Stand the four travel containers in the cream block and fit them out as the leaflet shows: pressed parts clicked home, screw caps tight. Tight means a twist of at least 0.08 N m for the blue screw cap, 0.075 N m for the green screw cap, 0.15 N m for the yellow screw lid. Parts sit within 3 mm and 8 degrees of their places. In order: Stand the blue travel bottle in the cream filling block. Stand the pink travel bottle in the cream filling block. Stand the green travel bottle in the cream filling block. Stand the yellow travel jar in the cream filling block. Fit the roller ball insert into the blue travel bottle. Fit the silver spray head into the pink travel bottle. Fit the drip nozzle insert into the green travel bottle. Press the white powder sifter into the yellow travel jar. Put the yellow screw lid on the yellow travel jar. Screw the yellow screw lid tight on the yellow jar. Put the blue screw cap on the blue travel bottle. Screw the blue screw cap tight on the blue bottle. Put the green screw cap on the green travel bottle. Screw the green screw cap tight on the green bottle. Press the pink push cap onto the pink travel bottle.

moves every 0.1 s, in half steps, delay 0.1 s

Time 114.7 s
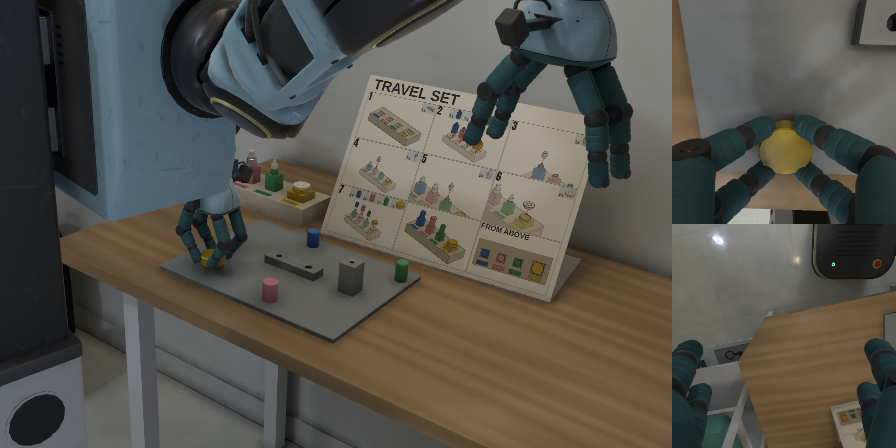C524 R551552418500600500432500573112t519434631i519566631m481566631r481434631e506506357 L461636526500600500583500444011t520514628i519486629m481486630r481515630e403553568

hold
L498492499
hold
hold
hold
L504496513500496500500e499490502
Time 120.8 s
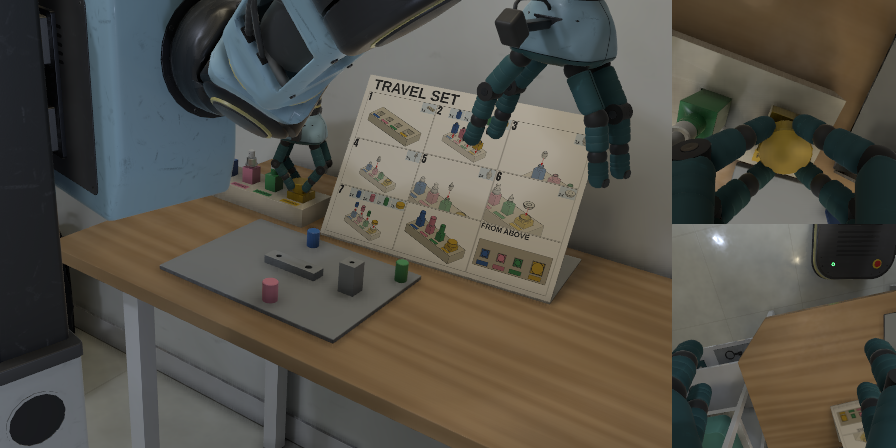C524 R551552418500600500432500573112t519434631i519566631m481566631r481434631e506506356 L493629590500600500593500463011t520513628i519486629m481486629r481515630e423552567

L500498500500622500500
L500500500500602500500
L500498500501576498500m500535477r500464477
L498498499501544498500t498486493i500526485m500526485r500473485
Lt498500500i500506497m500506497r500493497
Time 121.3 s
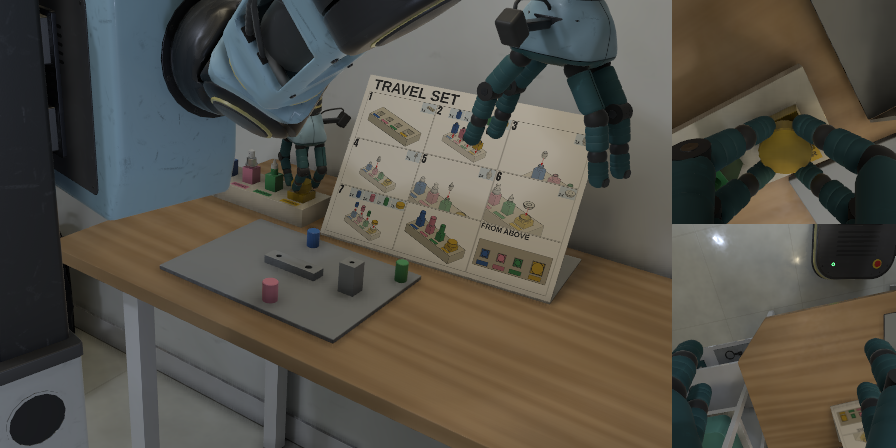C524 R551552418500600500432500573112t519434631i519566631m481566631r481434631e506506356 L493629590500600500539500408011t520514628i519486629m481486630r481516630e423551567

L498500499500506500500t498511502i500490501m500490501r500508501
Lt498512503i500488502m500488502r500510502
Lt499511502i500487501m500487501r500511501
Lt499506501i500492501m500492501r500508501
Lt500501500i500497500m500497500r500502500
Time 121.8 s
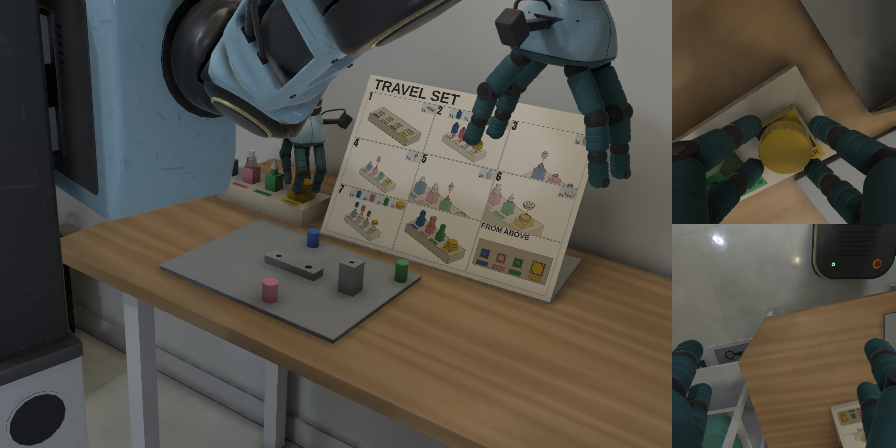C524 R551552418500600500432500573112t519434631i519566631m481566631r481434631e506506356 L493629590500600500536500407036t519526631i519475631m481475631r481525631e424551567

Lt500499500i500501500m500501500
Lt500498500m500501500
L498498499
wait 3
L498494499500482500500
L499488497500460500500
L499486497500426500500
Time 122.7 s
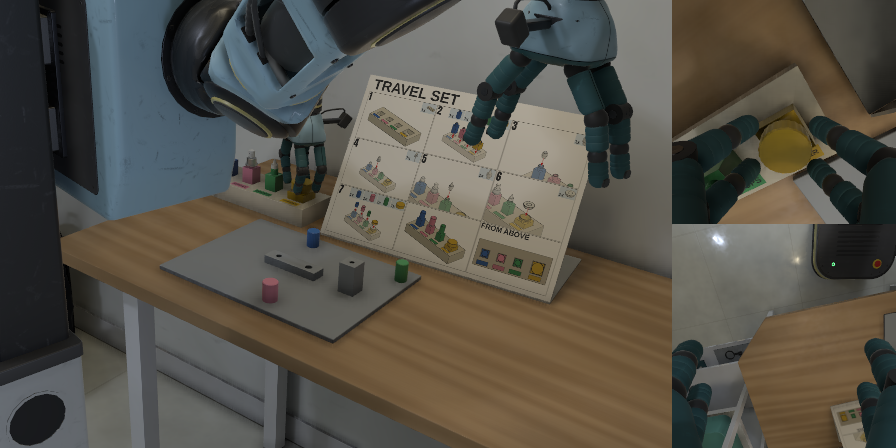C524 R551552418500600500432500573112t519434631i519566631m481566631r481434631e506506356 L493628590500600500541500409035t518525631i519474631m481474631r481526631e424551567

L498486499500400500500
L498490499500380500500
L498494499500374500500
L498498499500372500500
L498498499500372500500
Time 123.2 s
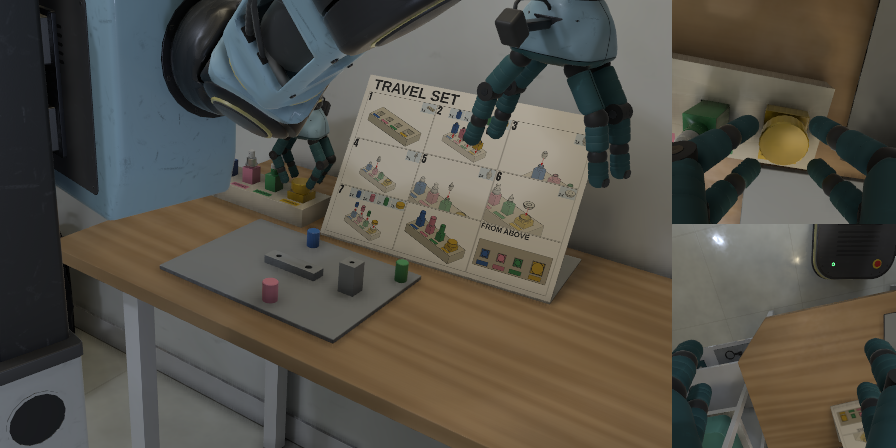C524 R551552418500600500432500573112t519434631i519566631m481566631r481434631e506506356 L493626589500600500594500465035t518525631i519474631m481474631r481526631e423551567

L498500499500372500500
L496500498500372500500e500496500
L496500498502372501500
L498498499502374501500
L498498499500374500500
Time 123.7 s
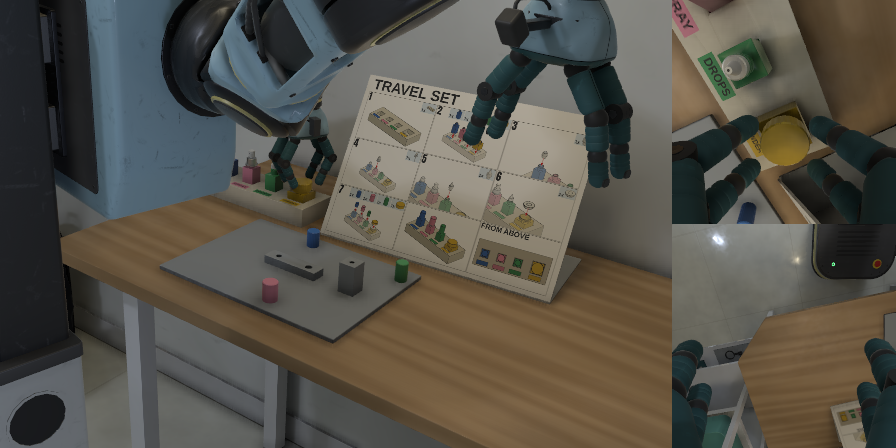C524 R551552418500600500432500573112t519434631i519566631m481566631r481434631e506506356 L493626589500600500582500557035t518525631i519474631m481474631r481526631e423551567

L498498499500372500500
L497498501500372500500
L498500499500372500500
L498502499500372500500
L498504499500372500500
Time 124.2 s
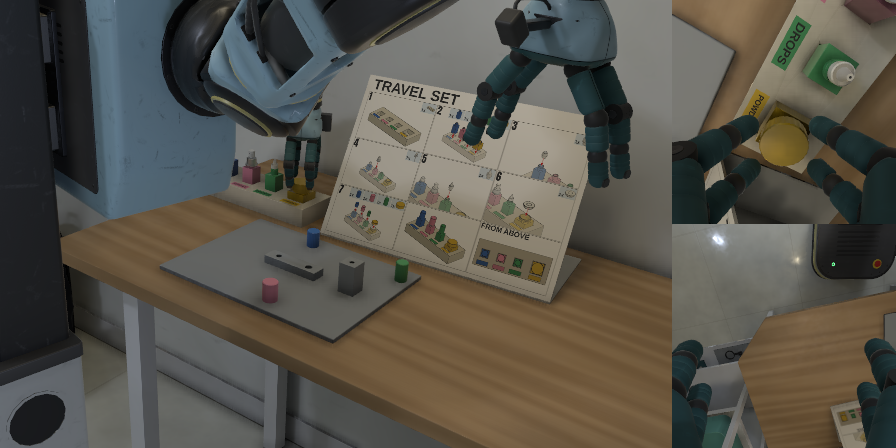C524 R551552418500600500432500573112t519434631i519566631m481566631r481434631e506506356 L493626589500600500491500600035t518525631i519474631m481474631r481526631e423552567

L498506499500372500500
L498508499500376500500
L498506499500398500500
L498504499500424500500t500494500i500506500m500506500r500494500
L498502499501458498500t500495500i500504500m500504500r500495500
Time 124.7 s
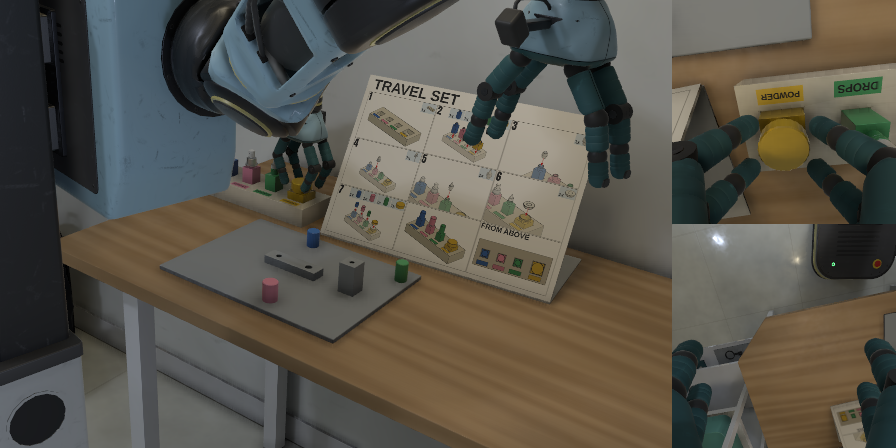C524 R551552418500600500432500573112t519434631i519566631m481566631r481434631e506506356 L493628589500600500420500560033t518525631i519475631m481475631r481525631e423554567

Lt500492498i500512497m500513497r500487497
Lt500496500i500504500m500504500r500496500
L497500501500500500500t500496500i500504500m500504500r500496500
Lt500496499i500506498m500506498r500493498
Lt500486494i500523490m500523490r500476490
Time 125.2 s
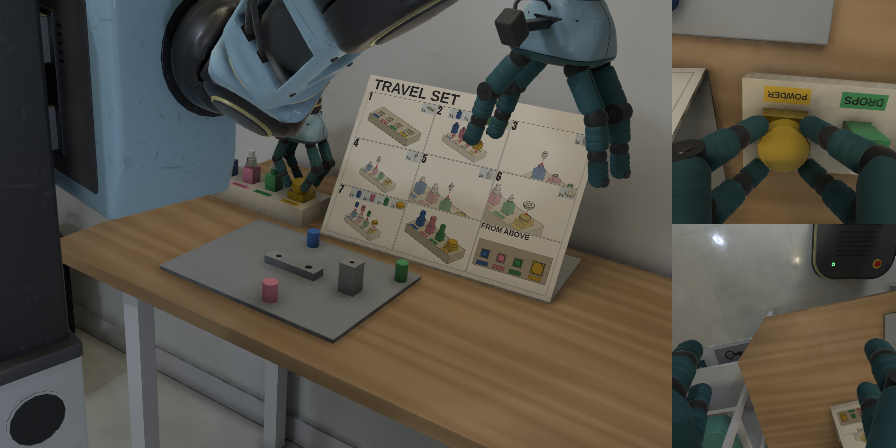C524 R551552418500600500432500573112t519434631i519566631m481566631r481434631e506506356 L493628589500600500415500553020t518518631i519482631m481481631r481518631e423554567

Lt500482491i500529485m500530485r500471485
L498498499500502500500m500528486
L498498499500518500500m500525487
L498498499500538500500t499485494i500525487
L498500499500572500500t499486494
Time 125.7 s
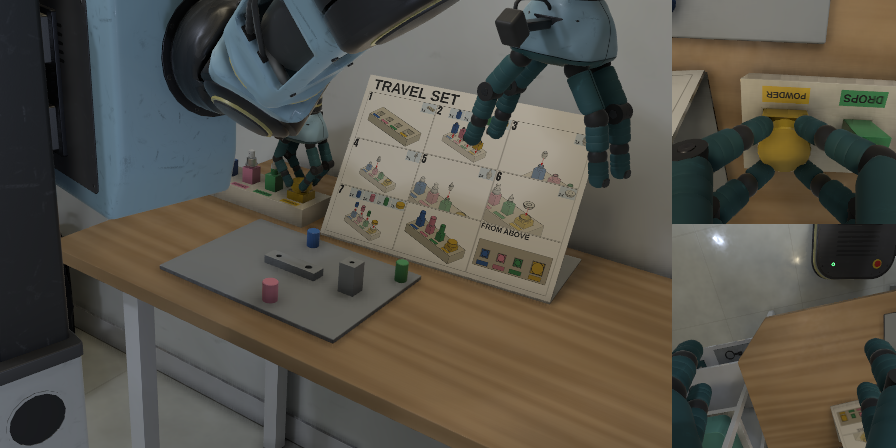C524 R551552418500600500432500573112t519434631i519566631m481566631r481434631e506506356 L493628590500600500420500560014t519515629i519485629m481485629r481515630e423554567

L498500499500600500500
L498500499500620500500t499484493i500527485m500526486r500472484
L498498499500626500500t499482491i500531482m500530482r500468481
L498498499500628500500t499479490i500534479m500533480r500465478e502490501
L498498499500628500500t499478489i500536477m500534478r500464476
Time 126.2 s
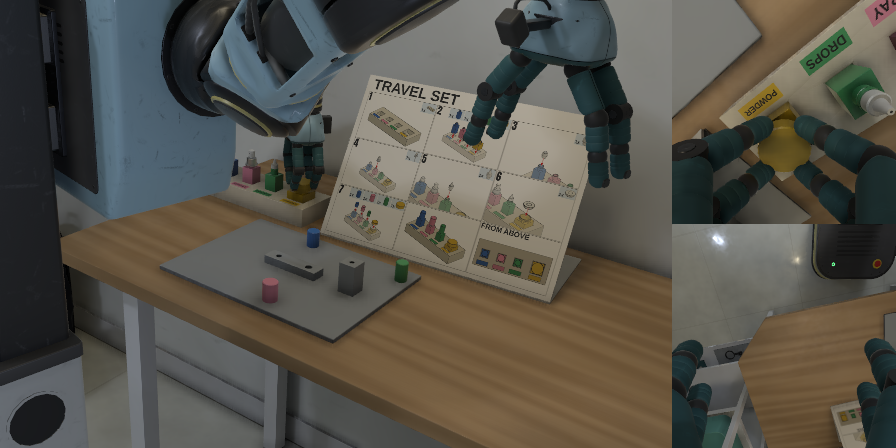C524 R551552418500600500432500573112t519434631i519566631m481566631r481434631e506506356 L494628589500600500483500598013t520514629i519485629m481486629r481515630e423554567

L497498501500628500500
L497498501500628500500t498479489i500535477
L497498501500628500500
L498500499500628500500
L498500499501628498500
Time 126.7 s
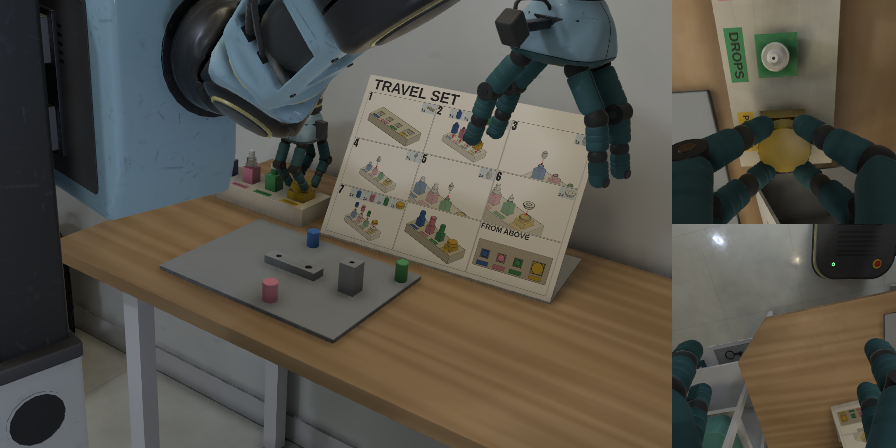C524 R551552418500600500432500573112t519434631i519566631m481566631r481434631e506506356 L493628589500600500577501563012t520514629i519485629m481486629r481515629e423552567

L498498499501628498500
L497498501501628498500
L497498501500628500500
L500498500500628500500
L500498500500628500500
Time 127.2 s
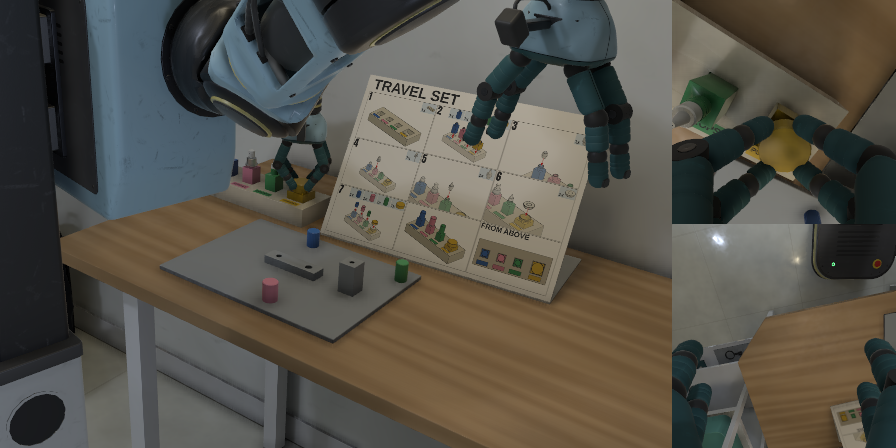C524 R551552418500600500432500573112t519434631i519566631m481566631r481434631e506506356 L493629589499600500596500473012t520514629i519485629m481486629r481515629e423552567

L500498500501628498500
L498500499501624498500
L498500499501602498500
L498500499500576500500t499484493i501528485m501526485r501472484
L498498499500544500500t499495498i500510496m500510496r500490496
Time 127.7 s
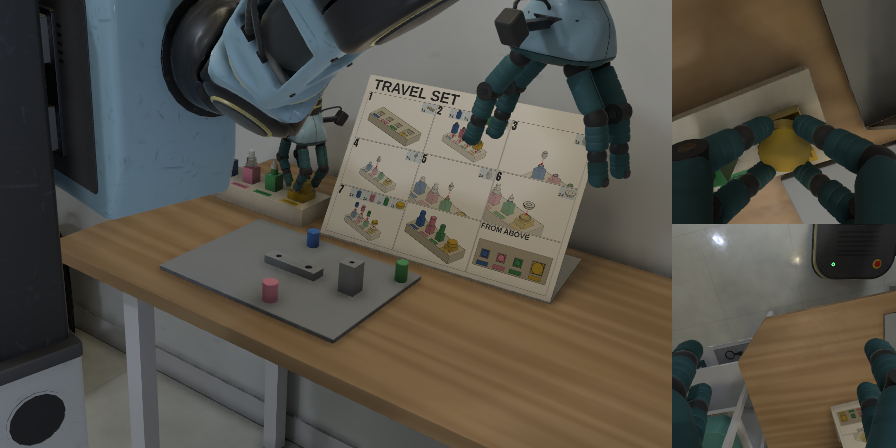C524 R551552418500600500432500573112t519434631i519566631m481566631r481434631e506506356 L493629589500600500544500410013t520514629i519485629m481486629r481515629e423552567

Lt500501500i500499500m500499500r500501500
L498498499t500503500i500497500m500497500r500503500
Lt500504500i500496500m500496500r500504500
Lt499508501i500494501m500492501r500507501
Lt499509502i500492501m500490501r500508501
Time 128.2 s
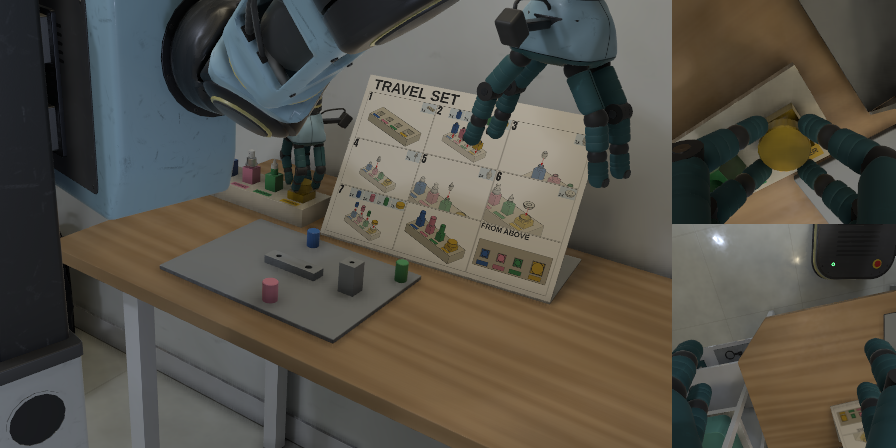C524 R551552418500600500432500573112t519434631i519566631m481566631r481434631e506506356 L493629589500600500536500407022t520518629i519480630m481483630r481519630e423552567

Lt498509502i500494501m500489501r500507501
Lt499503501i500497501m500495501r500503501
Lm500499500
Lm500501500
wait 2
L498496499500482500500
L498492499500460500500
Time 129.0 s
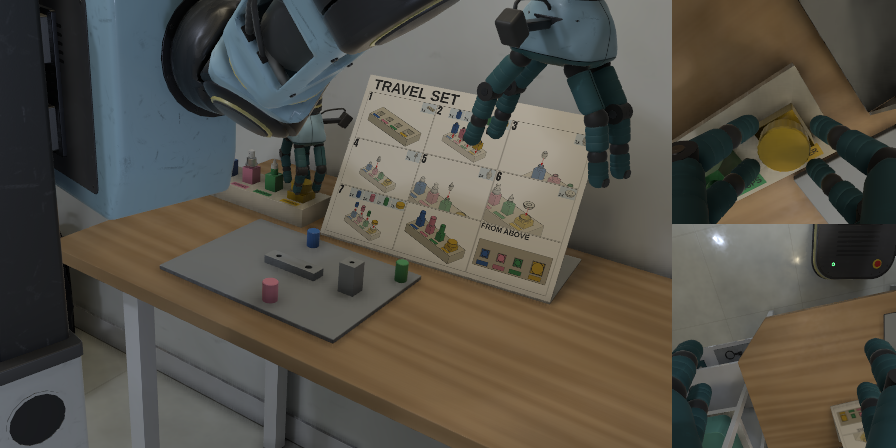C524 R551552418500600500432500573112t519434631i519566631m481566631r481434631e506506356 L493629589500600500537500407035t519526631i519474631m481474631r481526631e423552567

L498490499500426500500e502492501
L498490499500398500500e502492501
L498492499500380500500
L498494499500374500500
L498496499500374500500
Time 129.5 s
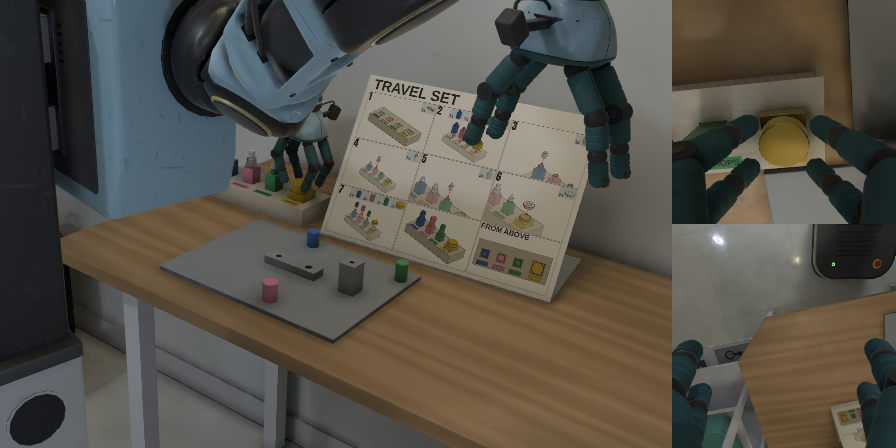C524 R551552418500600500432500573112t519434631i519566631m481566631r481434631e506506356 L493627589500600500580500440035t519526631i519474631m481474631r481526631e423551567

L498498499500372500500
L497498501500372500500
L497498501500372500500
L498498499500372500500
L498500499500372500500
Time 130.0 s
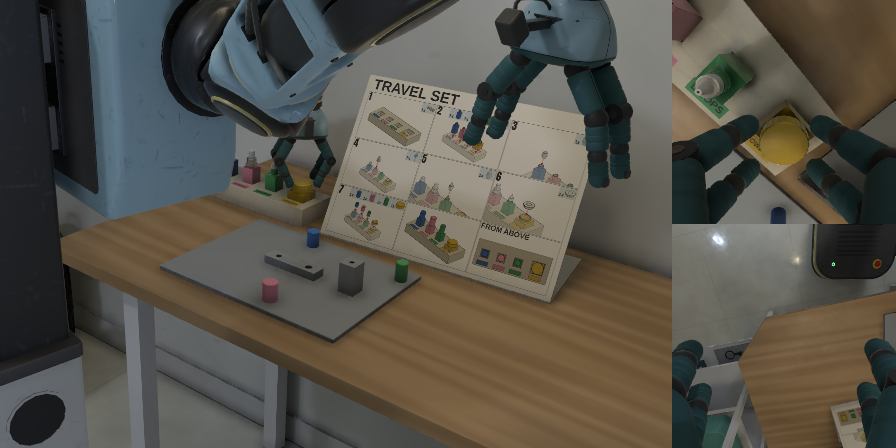C524 R551552418500600500432500573112t519434631i519566631m481566631r481434631e506506356 L493627590500600500592500540035t519526631i519474631m481474631r481525631e423551567

L498500499500372500500
L498500499500374500500
L498498499500374500500
L498500499500372500500e504498500
L498502499500372500500
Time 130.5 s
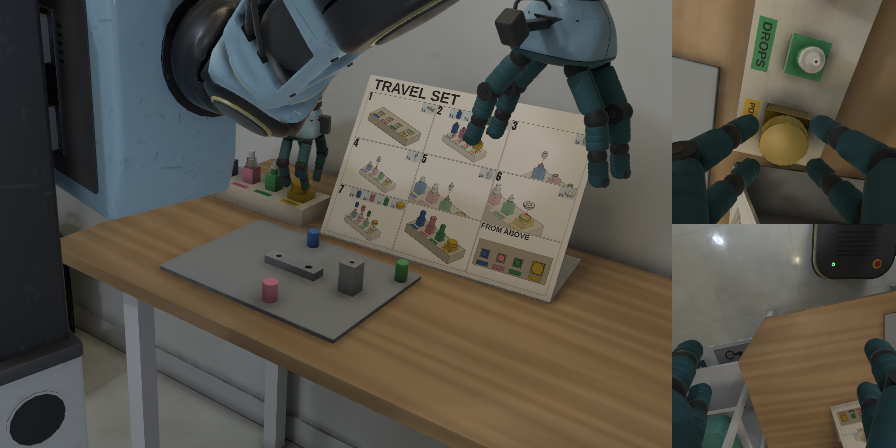C524 R551552418500600500432500573112t519434631i519566631m481566631r481434631e506506356 L493627589500600500520500598035t519526631i519474631m481474631r481525631e422552567

L498502499500372500500
L498504499500372500500
L498506499500376500500
L498508499500398500500
L498506499500424500500t500494500i500507500m500505501r500493500
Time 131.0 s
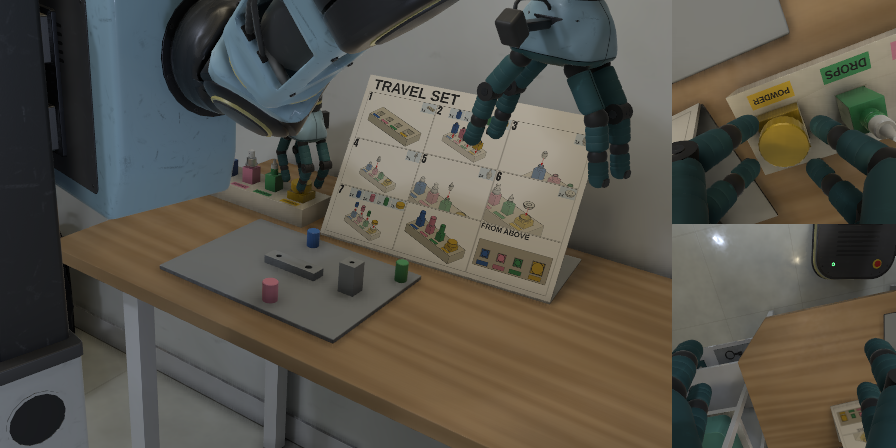C524 R551552418500600500432500573112t519434631i519566631m481566631r481434631e506506356 L493628589500600500431500573035t519526631i519474631m481474631r481525631e423553567

L498502499500456500500t500488500i500512500m500511501r500489500
Li500508500m500511500r500494500
Lt500495500i500506500m500506500r500494500
Li500503499m500502499r500497499
Lt500489495i500519492m500516493r500482492
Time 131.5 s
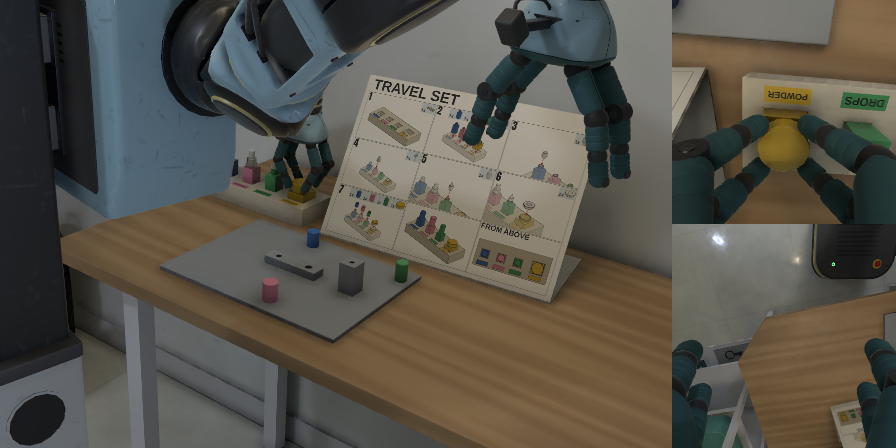C524 R551552418500600500432500573112t519434631i519566631m481566631r481434631e506506356 L493628589500600500415500552020t519517632i519481632m481482632r481518632e423553567

Lt500480490i500531483m500530485r500470484
Lt500479489i500533482m500531483r500469483
L498498499500504500500t499484493i500526487m500524488r500476488
L498500499500518500500t499484493i500528485m500526486r500473486
L498500499500540500500t498483493i500529485m500528485r500471485
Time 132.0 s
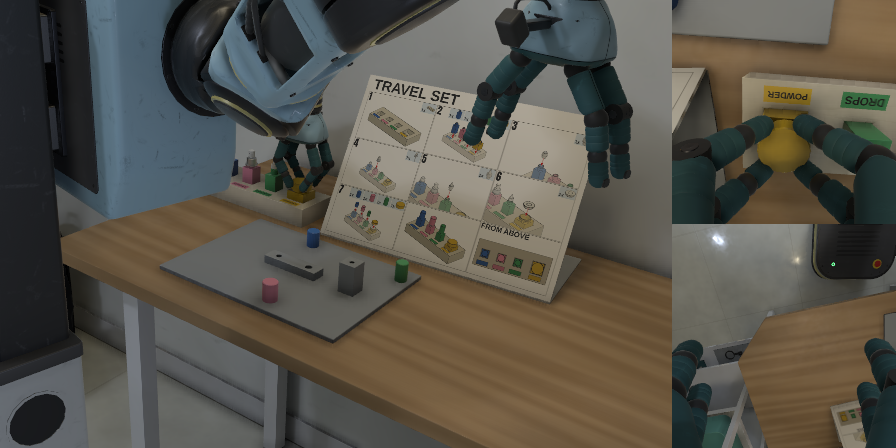C524 R551552418500600500432500573112t519434631i519566631m481566631r481434631e506506356 L494628589500600500417500555013t520514629i519485630m481484630r481515630e423554567

L498500499500572500500i500529484
L498500499500600500500t498483492
L498498499500620500500t499482491i500531483m500530483r500470483
L497498501500626500500t499480490i500533480m500533481r500467481
L497498501500628500500t499478488i500536477m500535478r500464477
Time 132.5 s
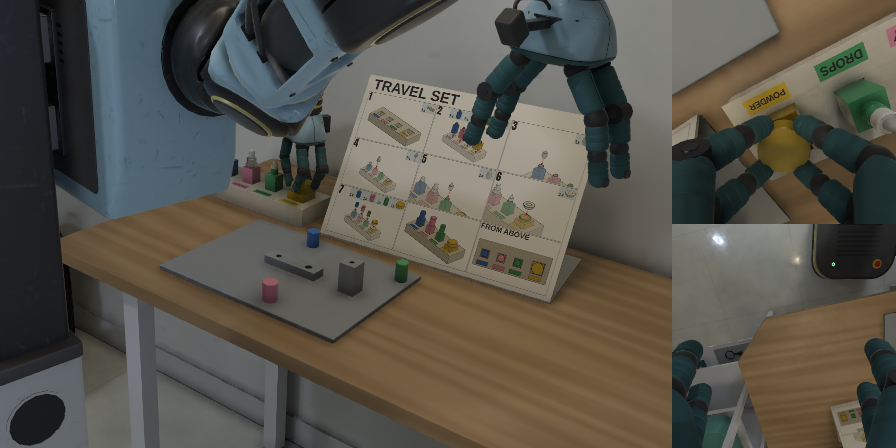C524 R551552418500600500432500573112t519434631i519566631m481566631r481434631e506506356 L494629589500600500464500593012t520514629i519485630m481485630r481515630e423553567

L497500501500628500500t498477488i500537476m500536477r500463476
L498500499500628500500
L498500499500628500500t498480489i500536477r500464477
L497498501500628500500i500535478m500534479r500465478
L497498501501628498500t498482491i500532481m500532481r500467481
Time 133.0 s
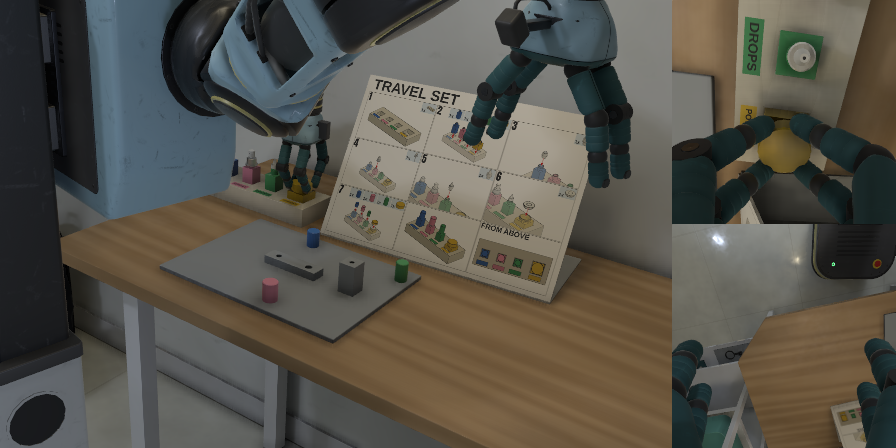C524 R551552418500600500432500573112t519434631i519566631m481566631r481434631e506506356 L493629589499600500564501577010t521511629i519486630m481485630r481515630e424553567

L497498501501628498500i500533480r500467480
L498498499501628498500e501490503
L498498499500628500500
L498500499500628500500
L498500499500628500500
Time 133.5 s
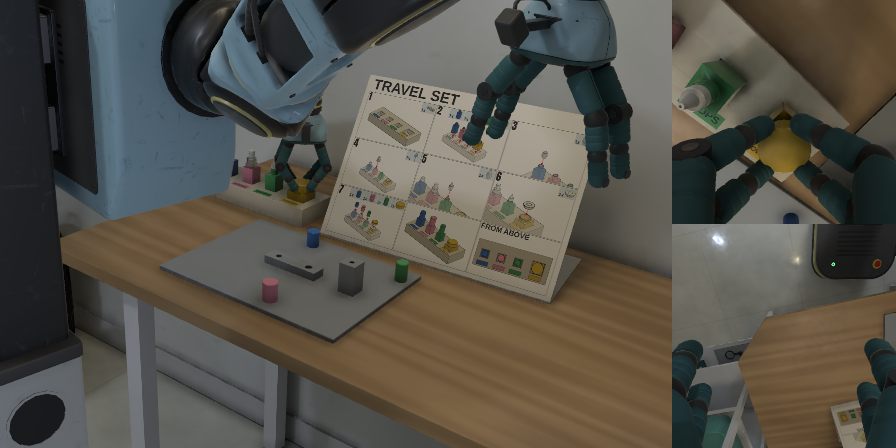C524 R551552418500600500432500573112t519434631i519566631m481566631r481434631e506506356 L493629589500600500600500501010t521512629i519485630m481485630r481515630e423552567

L498500499500628500500
L498498499501628498500
L498498499501624498500
L498498499500602500500
L500498500500576500500i500532481r500467481
